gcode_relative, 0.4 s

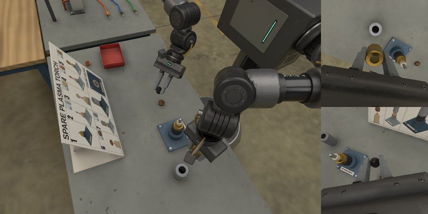R 568 17 1013, 59 31 -75, 45 -89 -1, 22. L 603 304 1048, 0 0 -100, 13 -99 0, 37. Camera 849 409 1629, -33 -43 -84, -86 50 8

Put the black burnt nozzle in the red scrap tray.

T1 G91 G1 X8.2 Y-93.8 Z-17.4 A0.0 B-0.3 C-9.4 S0.0
T2 G91 G1 X0.0 Y0.0 Z0.0 A0.0 B0.0 C0.0 S0.4
